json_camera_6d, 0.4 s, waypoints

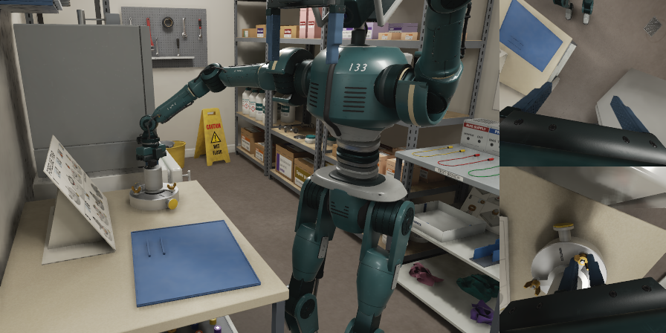R -373 39 1575, 1 97 24, 57 -20 80, 18. L 85 -183 669, 0 95 31, 71 22 -67, 110. Base. Camera 594, 0 -95 -31
{"right": {"position": [-0.373, 0.039, 1.575], "rotation": [-0.821, -0.125, 0.557, 0.570, -0.205, 0.795], "gripper": 0.018}, "left": {"position": [0.085, -0.183, 0.669], "rotation": [0.707, -0.212, 0.674, 0.707, 0.219, -0.673], "gripper": 0.110}, "base": [0.000, 0.000, 0.000]}

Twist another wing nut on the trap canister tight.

{"right": {"position": [-0.373, 0.039, 1.575], "rotation": [-0.811, -0.122, 0.573, 0.585, -0.192, 0.788], "gripper": 0.033}, "left": {"position": [0.084, -0.184, 0.670], "rotation": [0.707, -0.213, 0.674, 0.707, 0.218, -0.673], "gripper": 0.110}, "base": [0.000, 0.000, 0.000]}
